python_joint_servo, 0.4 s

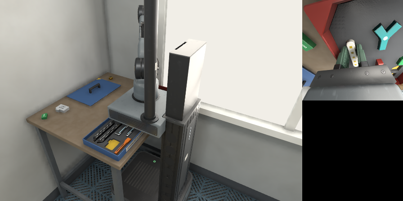R joints 60 38 138 4 4 -154, 201 -242 853, 0 0 -100, -100 0 0, 24. Torso joints 587. Base. Camera -450 857 1606, 41 -73 -55, -87 -49 1
arm.servo_j([1.047, 0.665, 2.409, 0.073, 0.071, -2.687])
arm.gripper.move(0.024)
torso.move(0.587)
base.move(0.000, 0.000, 0.000)

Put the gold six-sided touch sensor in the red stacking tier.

arm.servo_j([1.044, 0.595, 2.426, 0.042, 0.122, -2.653])
